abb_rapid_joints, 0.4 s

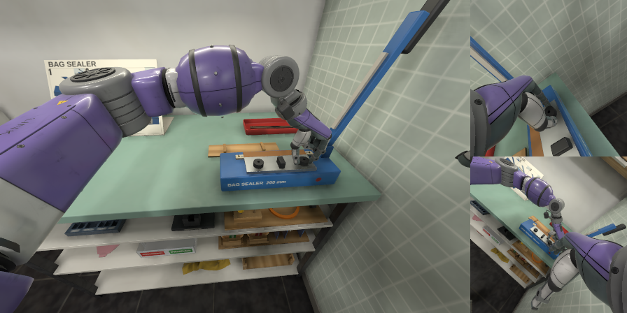R joints 64 145 13 132 -20 49 173, 338 -152 261, 0 0 -100, 80 60 0, 96, tips 15 -12 123, 21 106 124, 4 106 125, -13 107 122. L joints 135 29 -89 90 100 -59 -5, 578 -16 81, 0 1 -100, -42 91 1, 10, tips 16 -29 124, 15 -64 125, 6 -44 63, -10 -42 56. Torso joints 241. Base. Head 22 37. Camera 215 32 335, 74 30 -61, 37 -93 0
T_ROB_R: MoveAbsJ [63.5,144.9,13.1,131.7,-19.8,48.7,172.9], vmax, fine, tool0;
T_ROB_R: g_MoveTo 96.0;
T_ROB_R: Set_thumb [15.0,-12.0,123.1];
T_ROB_R: Set_index [21.1,105.7,124.2];
T_ROB_R: Set_middle [4.0,106.3,125.3];
T_ROB_R: Set_ring [-12.5,106.7,121.6];
T_ROB_L: MoveAbsJ [135.3,29.3,-88.7,89.7,99.6,-58.6,-4.9], vmax, fine, tool0;
T_ROB_L: g_MoveTo 9.8;
T_ROB_L: Set_thumb [15.9,-29.4,124.2];
T_ROB_L: Set_index [15.1,-64.1,125.0];
T_ROB_L: Set_middle [6.2,-44.5,62.8];
T_ROB_L: Set_ring [-10.4,-42.0,56.1];
Set_torso [240.5];
Set_base [0.0,0.0,0.0];
Set_head [21.8,37.3];

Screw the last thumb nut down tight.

T_ROB_R: MoveAbsJ [63.4,145.0,13.1,131.7,-19.8,48.6,172.9], vmax, fine, tool0;
T_ROB_R: Set_thumb [14.9,-12.0,123.1];
T_ROB_L: MoveAbsJ [127.5,24.0,-77.1,76.7,108.7,-72.3,-36.8], vmax, fine, tool0;
T_ROB_L: g_MoveTo 9.9;
T_ROB_L: Set_thumb [15.7,-28.7,124.2];
T_ROB_L: Set_index [15.1,-65.3,125.1];
T_ROB_L: Set_ring [-10.4,-42.1,56.1];
